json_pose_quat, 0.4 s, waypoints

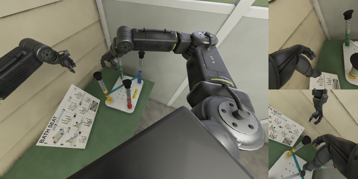R 520 -108 485, 4 1 -100, 79 61 4, 69, tips 12 -1 105, 20 80 106, 5 80 106, -8 34 55, -18 32 50. L 658 84 458, -6 -14 -99, -99 11 5, 43, tips 13 -11 105, 20 -66 105, 5 -66 105, -8 -34 55, -18 -33 50. Base. Camera 118 -36 834, 49 -28 -82, -49 -87 0
{"right": {"position": [0.520, -0.108, 0.485], "rotation": [0.017, 0.441, 0.897, 0.013], "gripper": 0.069, "thumb": [0.012, -0.001, 0.105], "index": [0.020, 0.080, 0.106], "middle": [0.005, 0.080, 0.106], "ring": [-0.008, 0.034, 0.055], "little": [-0.018, 0.032, 0.050]}, "left": {"position": [0.658, 0.084, 0.458], "rotation": [0.068, 0.667, -0.741, 0.030], "gripper": 0.043, "thumb": [0.013, -0.011, 0.105], "index": [0.020, -0.066, 0.105], "middle": [0.005, -0.066, 0.105], "ring": [-0.008, -0.034, 0.055], "little": [-0.018, -0.033, 0.050]}, "base": [0.000, 0.000, 0.000]}

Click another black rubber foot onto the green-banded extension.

{"right": {"middle": [0.005, 0.080, 0.105], "ring": [-0.008, 0.034, 0.054], "little": [-0.018, 0.032, 0.049]}, "left": {"position": [0.633, 0.160, 0.429], "rotation": [0.144, 0.774, -0.615, 0.040], "gripper": 0.036, "thumb": [0.013, -0.014, 0.105], "index": [0.020, -0.065, 0.106], "middle": [0.005, -0.065, 0.105], "ring": [-0.008, -0.034, 0.056], "little": [-0.017, -0.033, 0.049]}}
